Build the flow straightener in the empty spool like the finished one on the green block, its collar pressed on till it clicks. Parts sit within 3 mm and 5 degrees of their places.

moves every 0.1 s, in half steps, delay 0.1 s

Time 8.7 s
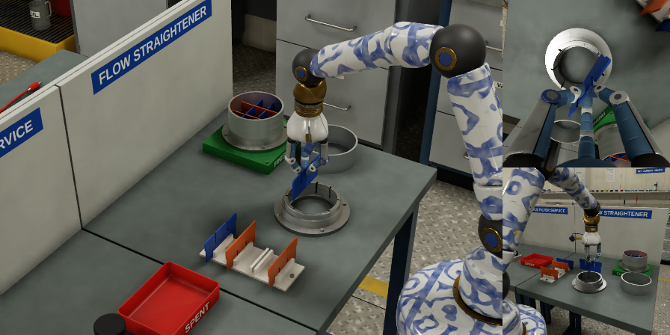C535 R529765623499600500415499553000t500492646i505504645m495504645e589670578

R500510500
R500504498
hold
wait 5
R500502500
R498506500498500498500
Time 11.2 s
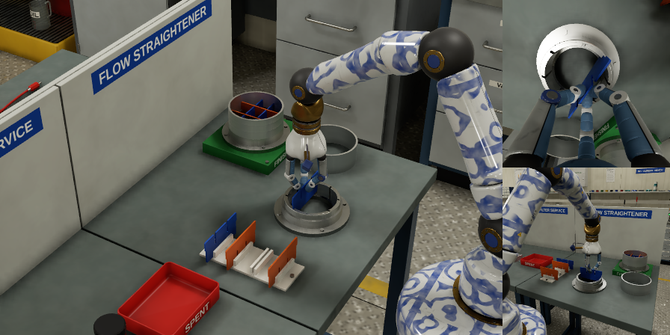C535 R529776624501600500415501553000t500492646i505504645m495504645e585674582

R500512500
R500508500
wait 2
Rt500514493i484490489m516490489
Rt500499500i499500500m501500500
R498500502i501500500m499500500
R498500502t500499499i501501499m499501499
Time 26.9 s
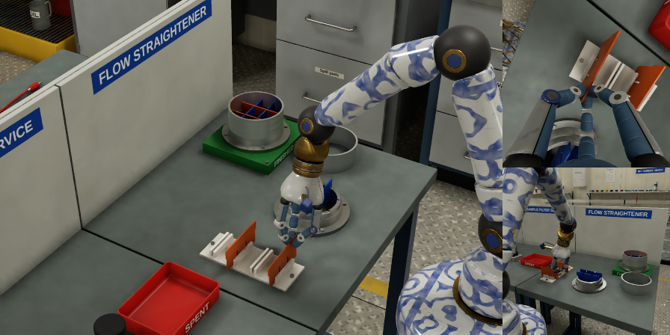C535 R520778581482595474415498553000t500492646i505505646m494505645e590668572

R500432502
R500424510500494500500t500525483
R499432526500486500500
R498454542500470498500
R496478550498452498500
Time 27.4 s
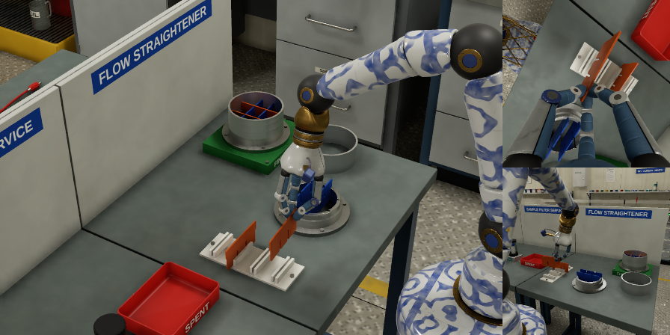C535 R520761584484595474412498547000t500492646i504505646m494505645e595665567

R496492550498440500500
R498498550498436500500
R498500548500436500500e471534555
R496502548500438500500
R498502550500438500500
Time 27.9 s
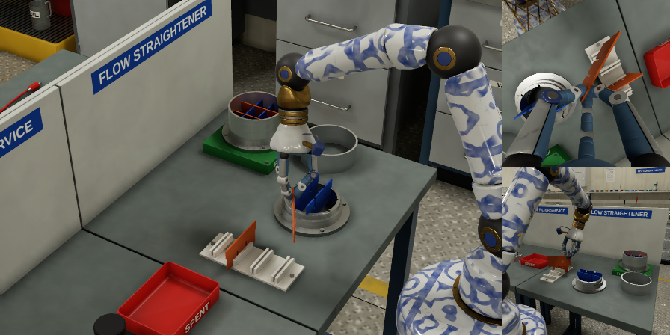C535 R520760597501595469400499495000t500492646i504505646m494505645e588672580

R498500548500436500500
R498500548500436500500
R498500548500438498500
R498500548500438498500
R496500546500436500500
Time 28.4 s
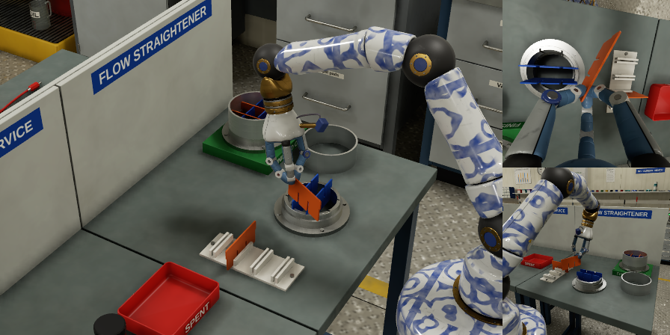C535 R521760610519595473419500442000t500492646i504505646m494505645e580682590

R498504548500444500500
R500508550500458500500
R500508540500476500500
R499508520502490500500
R500506506
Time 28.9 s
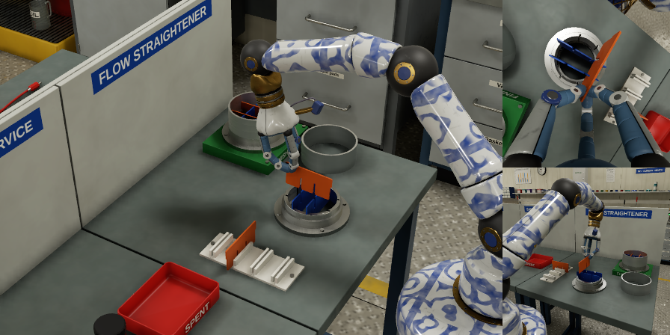C535 R521761622527594482446499416000t500492646i504505646m494505645e575690595

hold
R500500500500500500500
hold
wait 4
R500502500
R502506498498498496500
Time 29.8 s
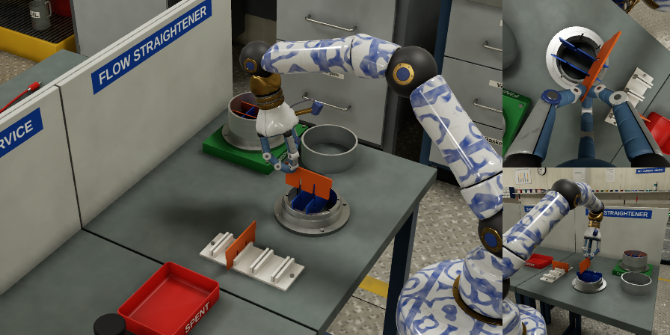C535 R521762622527595482447500415000t500492646i504505646m494505645e574690595

R502510496
R500512498
R500512500
R500512500
R500510500
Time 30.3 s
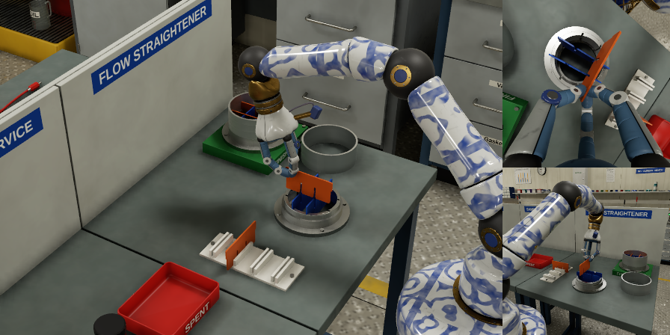C535 R521765622529594482447500415000t500492646i504505646m494505645e573692596

R500510500
R500510500
R500512500
R500512500
R500512500
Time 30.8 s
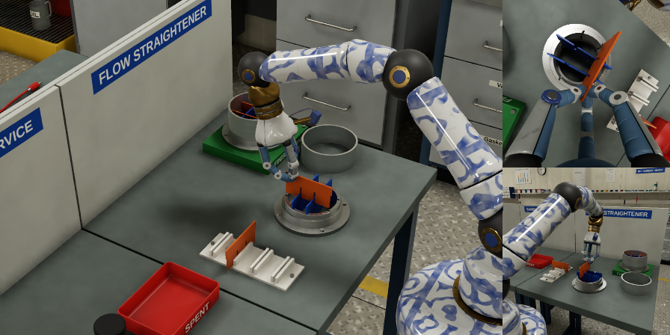C535 R521768622529594482447500415000t500492646i504505646m494505645e573692596

R500510498
R500510498
R500510500
R500512500
R502512500
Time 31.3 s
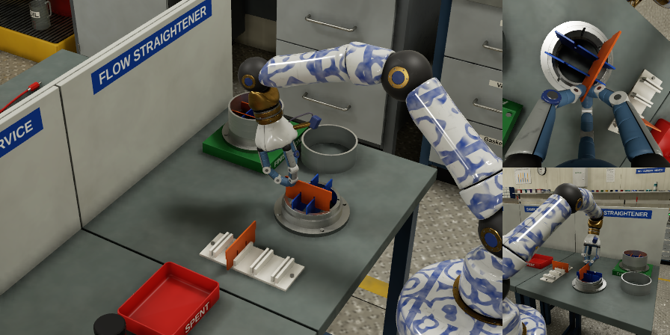C535 R521771622529594482447500415000t500492646i504505646m494505645e573693597

R502512500
R500510500
R500510500
R500510500
R500512500
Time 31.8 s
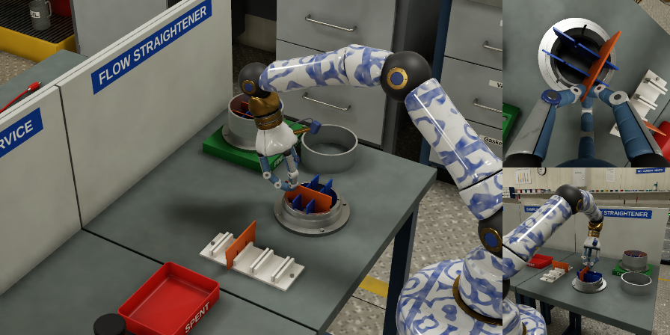C535 R521774622529594482447500415000t500492646i504505646m494505645e572694597

R500512500
R500512500
R500510500
R500510500
R500510500
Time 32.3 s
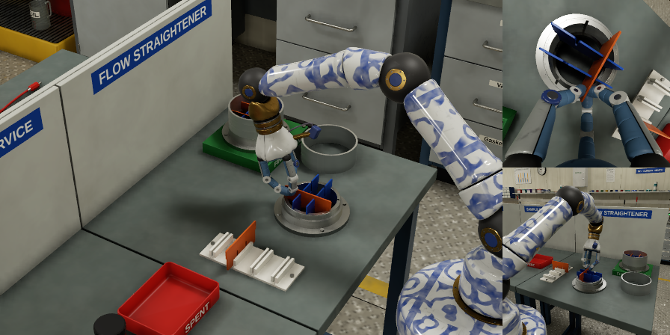C535 R521777622529594482447500415000t500492646i504505646m494505645e572695598

R500508500
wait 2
Rt500516491i482488486m518489487
R500500498t500503499i497498498m503498498
Rt500499500i501500500m499500500
R500500498t500499500i501500500m499500500
Rt500499499i501500499m499500499
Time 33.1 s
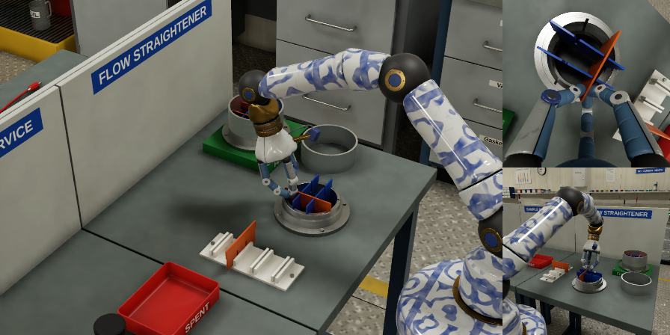C535 R520778621529594482447500415003t500490647i506506646m493506646e572695598

Rt500498499i502501499m498501499
Rt500497499i503502500
Rt500497499i502501500
R500496500t500497500i504502500m498501501
R500484500i504501500m497501501
R498470498m496501502
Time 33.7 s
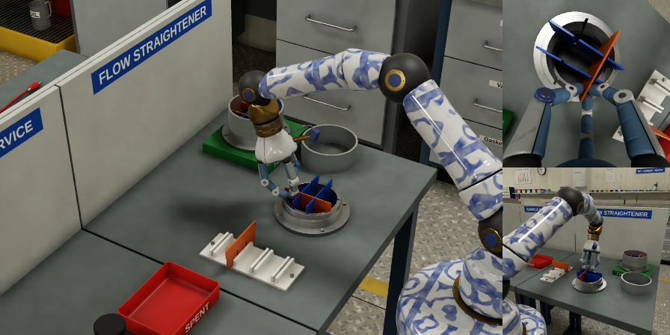C535 R521778621529594482447500415009t500485646i509508646m491507645e572695598

R494458490500508500500i503500501
R487454481500522500500
R481466473502540500500m499500500
R477484469502556500500
R474494467500564500500
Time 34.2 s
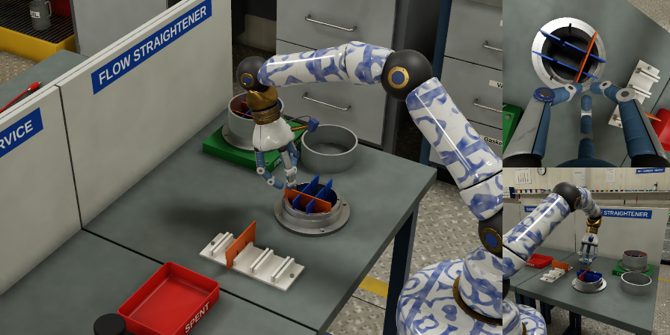C535 R518769618526594478435500424015t500485646i513508646m487508647e572692595

R476498467500564500500
R478500467500564500500
R476500467502566500500
R476498467502564500500
R478498467502564502500
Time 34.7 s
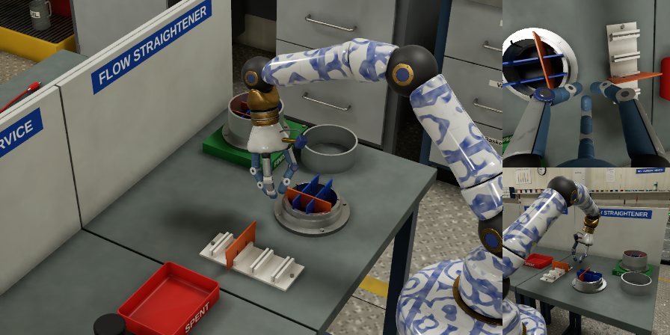C535 R511768609510595469404501472015t500485646i514508646m487508647e574688592

R478500467500564502500
R478498465500564502500
R476500465502564500500
R476500463502562500500
R474506463502548500500
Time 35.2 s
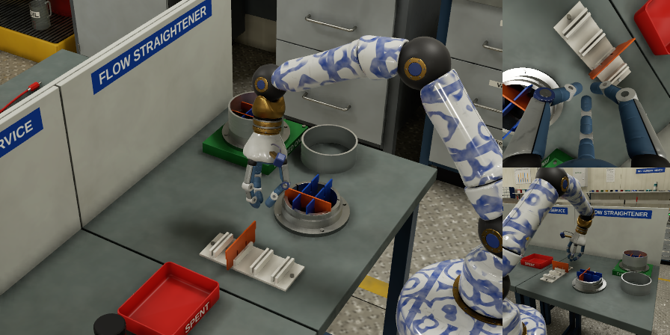C535 R504768600491595470405500530015t500485646i514508646m487508647e577680585

R476512465500532502500
R483514477500516502500
R494510492500506500500
hold
hold
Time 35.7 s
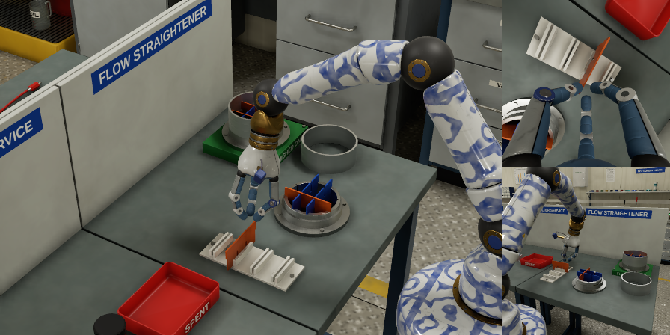C535 R499771593483595474416499554015t500485646i514508646m487508647e577677580

R502500500
hold
hold
hold
R500508500
R500516502
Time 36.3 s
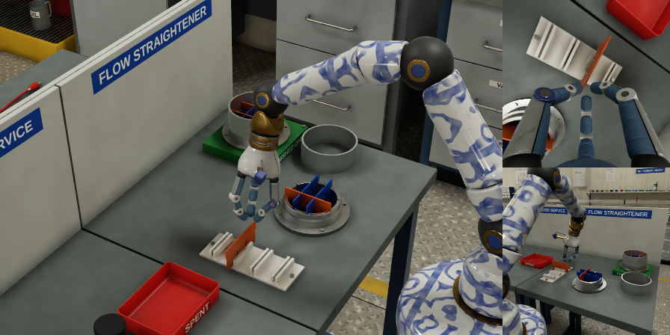C535 R499771593483595474416500554015t500485646i514508646m487508647e577678580

R500528502
R500532502500498502500
R500528500e499510514
R500518500
R502510500
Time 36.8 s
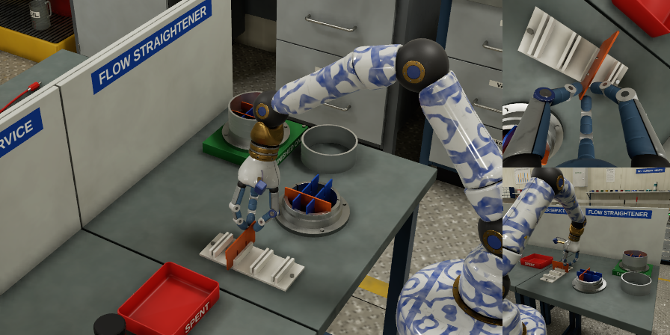C535 R499778594483595474415499553015t500485646i514508646m487508647e575680582

hold
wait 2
Rt500504500i496497500m504497500
hold
Rt500504501i496497500m504497500
Rt500504501i495497500m505497500
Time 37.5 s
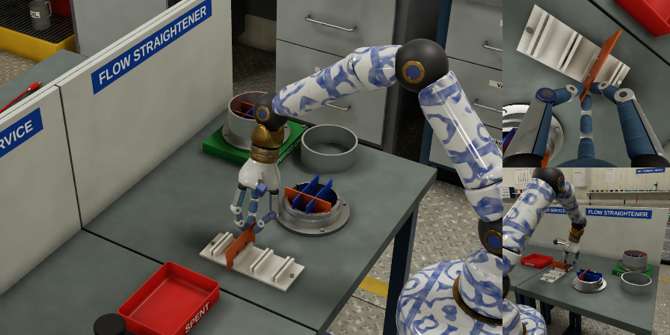C535 R499779594483595474415499553009t500487646i511506647m489506647e575680583

Rt500499500i495497500m505497500
Ri495497499m500500499
Rt500507497i494496496m506496496
Rt500519491i483490487m518489487
Rt500526485i474485477m528484477
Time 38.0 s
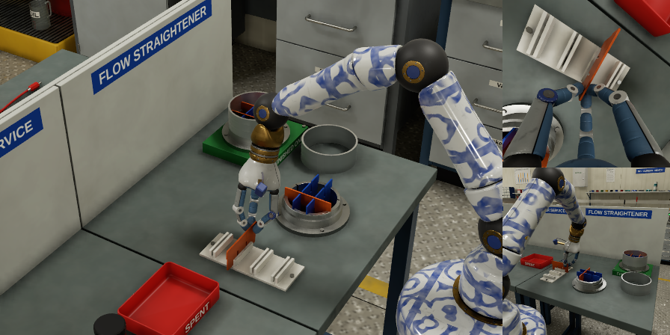C535 R499779594483595474415499553003t500488647i506504647m492504646e575680583

Rt500527483i471482473m530482473
R500492500t500526483i472483474
R500478500
R500454500
R500430500
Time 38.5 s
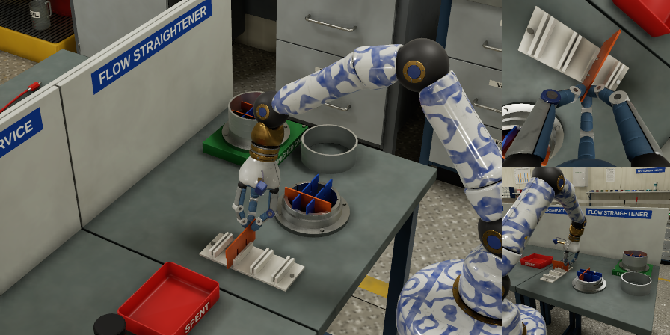C535 R499777594483595474415499553000t500491646i505504645m495504645e576680582

R506422510500496500500
R517432525500486500500
R526454539500470500500
R530478547500452498500
R530494549498440498500
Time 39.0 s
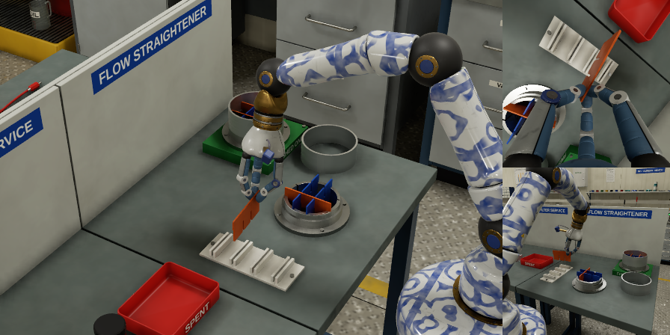C535 R502761598485595473410498544000t500491646i505504645m495504645e581676581

R530500547498436500500
R530500547498434500500
R532500545498434498500
R530500545500436498500
R530500545500436500500
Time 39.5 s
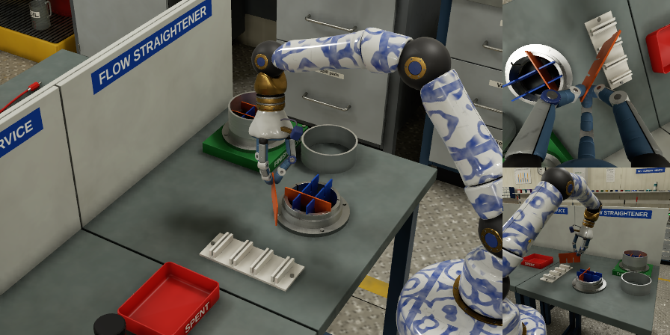C535 R511760610503595468401500488000t500491646i505504645m495504645e578684590

R530500545500436500500
R530500545498436498500
R532500545500436498500
R532500545500436500500
R532502545500444500500
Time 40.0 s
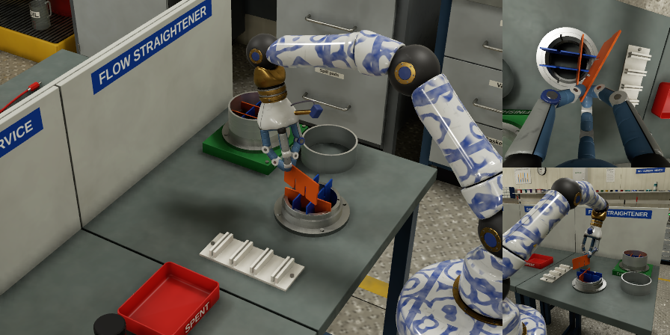C535 R520760622521594475423500436000t500491646i505504645m495504645e575690596

R532506545500460500500
R526508535500478500500
R513508517
R502506504500498498500
R500504500
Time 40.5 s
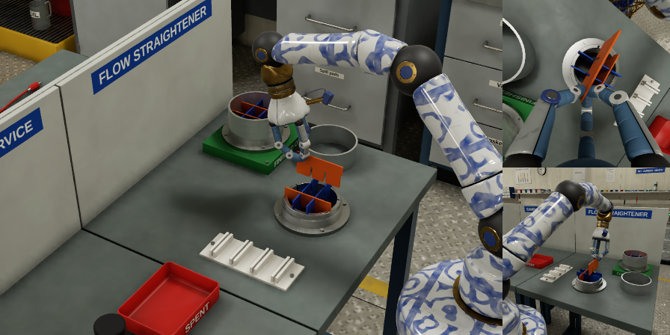C535 R527761631527594482447499415000t500491646i505504645m495504645e577691598

hold
hold
hold
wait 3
R498502498502500500500
R496506498502500498500
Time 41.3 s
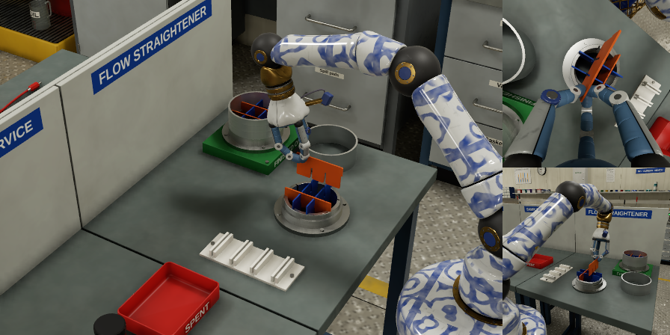C535 R527762632528594482447500415000t500491646i505504645m495504645e576692599

R498508498502500498500
R500510500
R500510500
R500512500
R500512500
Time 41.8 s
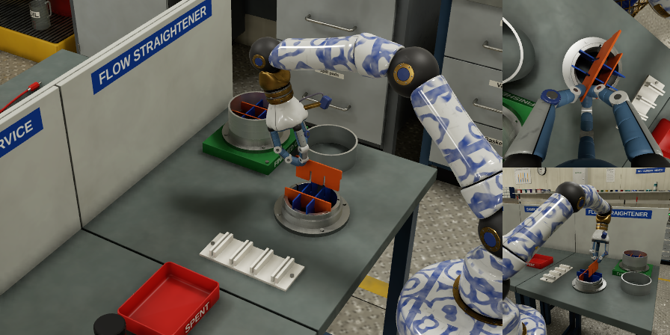C535 R526764631529594483447501415000t500491646i505504645m495504645e576692598

R502512500
R500510500
R500510500
R500512500
R500512500
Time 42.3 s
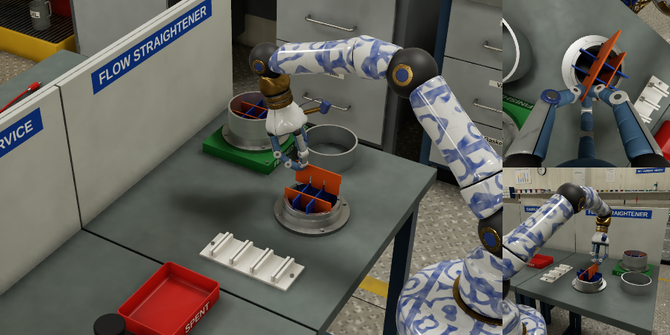C535 R526767631529594483447501415000t500491646i505504645m495504645e575693599

R500510500
R500510500
R500512500
R500512498
R500510498
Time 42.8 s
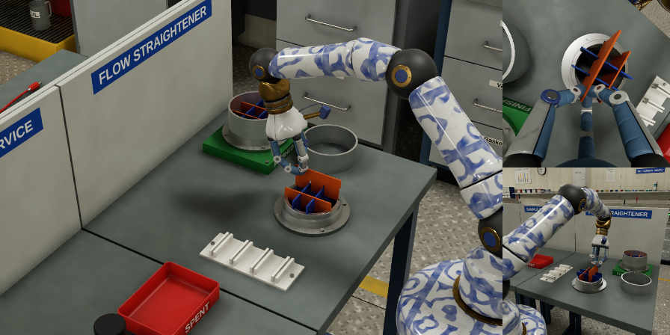C535 R526771631529594483447501415000t500491646i505504645m495504645e575694600

R500510500
R500510500
R500512500
R500512500
R500512500
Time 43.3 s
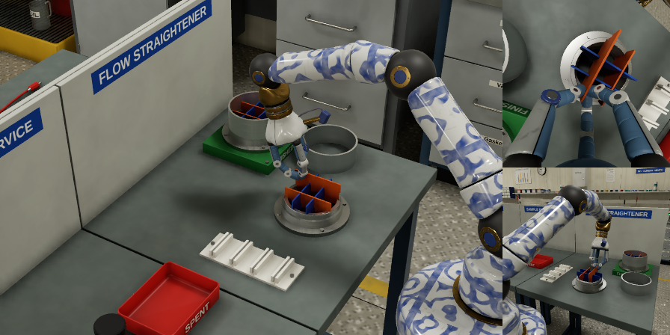C535 R526774631529594483447501415000t500491646i505504645m495504645e575695600

R500510500
R500510500
R500512500
R500512500
R500510500
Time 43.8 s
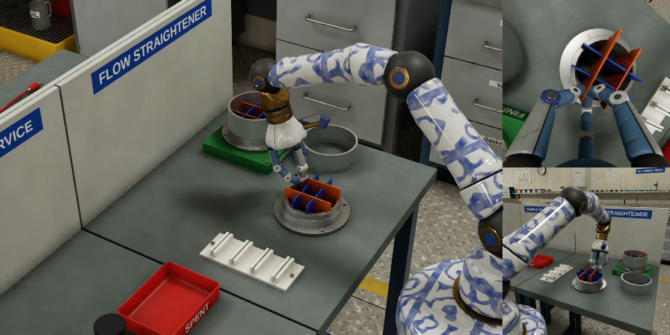C535 R526777631529594483447501415000t500491646i505504645m495504645e574696601

R500508500
hold
R500502500
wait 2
R500500498t500516491i482488486m519488486
Rt500503499i496498498m504498498
Rt500499500i501500500m499500500
